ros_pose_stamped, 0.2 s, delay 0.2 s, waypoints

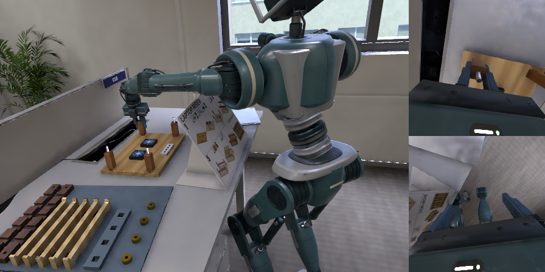R 327 -133 209, 0 0 -100, 0 -100 0, 110. L 624 390 70, 15 -13 -98, -68 -74 0, 25. Base. Camera -681 700 605, 81 -40 -43, -48 -87 -9
right_pose: {position: {x: 0.3265, y: -0.1330, z: 0.2090}, orientation: {x: -1.000, y: 0.000, z: 0.000, w: 0.000}}
right_gripper: {position: 0.1100}
left_pose: {position: {x: 0.6235, y: 0.3900, z: 0.0697}, orientation: {x: 0.927, y: -0.362, z: 0.092, w: 0.036}}
left_gripper: {position: 0.0251}
base: {forward: 0.0000, left: 0.0000, turn_left: 0.000}

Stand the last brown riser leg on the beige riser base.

right_pose: {position: {x: 0.3266, y: -0.1327, z: 0.2095}, orientation: {x: -1.000, y: 0.000, z: 0.000, w: 0.000}}
left_pose: {position: {x: 0.6231, y: 0.3908, z: 0.0646}, orientation: {x: 0.929, y: -0.356, z: 0.092, w: 0.036}}
left_gripper: {position: 0.0151}
base: {forward: -0.0005, left: 0.0000, turn_left: 0.000}
